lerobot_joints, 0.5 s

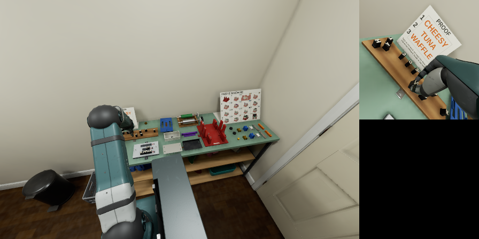R joints 86 46 94 3 -2, 119 -637 76, -2 -1 -100, 10 -100 1, 4, tips 15 33 125, 15 60 126, 6 44 70. Torso joints 637. Base. Head -105 41. Camera -82 92 797, -20 -73 -66, -97 26 0
{"j1.pos": 86.0, "j2.pos": 45.7, "j3.pos": 94.3, "j4.pos": 2.7, "j5.pos": -2.0, "grip.pos": 4, "thumb_x.pos": 15.0, "thumb_y.pos": 32.8, "thumb_z.pos": 124.9, "index_x.pos": 15.4, "index_y.pos": 60.4, "index_z.pos": 125.8, "middle_x.pos": 6.5, "middle_y.pos": 43.8, "middle_z.pos": 69.6, "t1.pos": 637.4, "forward.pos": 0.0, "left.pos": 0.0, "turn_left.pos": 0.0, "pan.pos": -105.1, "tilt.pos": 41.3}

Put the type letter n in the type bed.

{"j1.pos": 93.3, "j2.pos": 39.5, "j3.pos": 108.7, "j4.pos": -5.4, "j5.pos": -2.1, "grip.pos": 0, "thumb_x.pos": 15.2, "thumb_y.pos": 36.4, "thumb_z.pos": 124.0, "index_x.pos": 15.7, "index_y.pos": 57.2, "index_z.pos": 124.9, "middle_x.pos": 6.4, "middle_y.pos": 43.7, "middle_z.pos": 69.4, "t1.pos": 637.4, "forward.pos": 0.0, "left.pos": 0.0, "turn_left.pos": 0.0, "pan.pos": -105.1, "tilt.pos": 41.3}
